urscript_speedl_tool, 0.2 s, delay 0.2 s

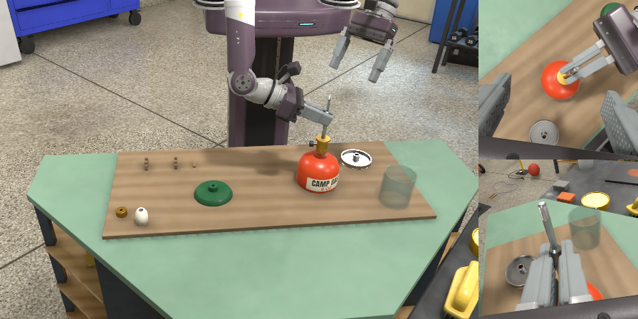R 224 504 938, 92 38 -7, -8 0 -100, 9. L 274 384 951, -36 87 -35, -70 -1 71, 94. Base. Camera 711, 1 56 83, 100 -3 0

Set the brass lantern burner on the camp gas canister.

speedl(in_tool([0.000, 0.000, 0.000, 0.00, 0.00, 0.00]), a=5) # right
rq_move(187) # right
speedl(in_tool([0.008, 0.017, 0.047, 0.05, -0.40, -0.25]), a=5) # left
rq_move(102) # left
set_base([0.000, 0.000, 0.00])
